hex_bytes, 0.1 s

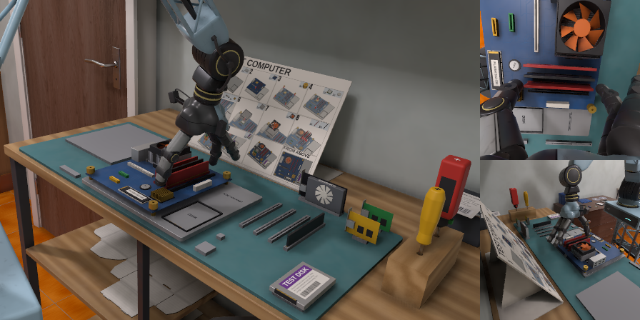R -82 442 984, -18 97 15, 65 0 76, 142, tips 0 -84 176, 30 125 157, 0 81 178, -30 125 157. Base. Camera 514, 3 39 92, 100 -8 0

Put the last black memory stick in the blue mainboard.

800800800800800800107800800800800800800800800800800800800800800800
